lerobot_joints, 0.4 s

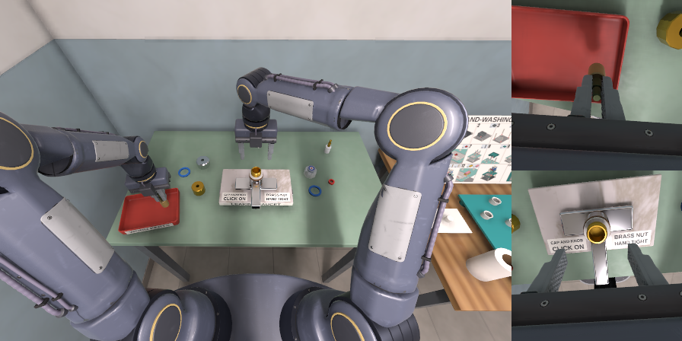R joints -17 41 23 78 -31 79 48, 482 -1 214, 0 0 -100, -2 -100 0, 72. L joints -6 22 -23 111 -16 45 6, 406 314 91, 0 0 -100, 19 -98 0, 10. Torso joints 507. Base. Head 0 52. Camera 48 1 693, 61 0 -79, 0 -100 0
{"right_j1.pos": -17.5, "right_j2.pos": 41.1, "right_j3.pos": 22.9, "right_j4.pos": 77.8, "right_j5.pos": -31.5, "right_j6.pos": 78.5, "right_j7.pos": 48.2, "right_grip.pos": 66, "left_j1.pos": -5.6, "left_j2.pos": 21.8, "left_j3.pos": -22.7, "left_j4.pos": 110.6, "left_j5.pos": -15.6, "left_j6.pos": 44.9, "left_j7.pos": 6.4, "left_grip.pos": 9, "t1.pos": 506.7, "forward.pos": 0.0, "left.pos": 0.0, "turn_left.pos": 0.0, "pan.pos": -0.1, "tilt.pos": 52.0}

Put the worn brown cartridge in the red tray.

{"right_j1.pos": -16.5, "right_j2.pos": 43.1, "right_j3.pos": 21.5, "right_j4.pos": 81.7, "right_j5.pos": -32.7, "right_j6.pos": 72.7, "right_j7.pos": 49.3, "right_grip.pos": 66, "left_j1.pos": -3.6, "left_j2.pos": 24.6, "left_j3.pos": -22.6, "left_j4.pos": 111.1, "left_j5.pos": -15.0, "left_j6.pos": 41.1, "left_j7.pos": 5.2, "left_grip.pos": 0, "t1.pos": 506.7, "forward.pos": 0.0, "left.pos": -0.1, "turn_left.pos": 0.0, "pan.pos": -0.2, "tilt.pos": 51.9}
